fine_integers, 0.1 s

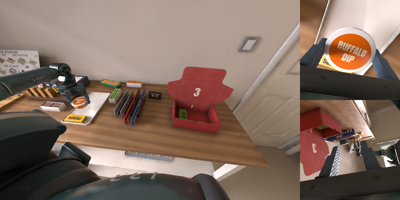R 427 -321 204, -10 86 -51, -99 -11 0, 40. L 323 628 70, 0 0 -100, 57 -82 0, 85. Base. Head 27 40. Camera 105 38 475, 68 35 -64, 45 -89 0
42741,-32109,20388,-16928,15114,9708,4046,32296,62756,7034,29974,9316,-50,8548,0,0,0,4683,6988

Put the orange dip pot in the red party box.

42761,-32053,20379,-16929,15121,9709,4046,32359,62813,7160,29980,9312,-88,8381,-1,0,0,4677,6989
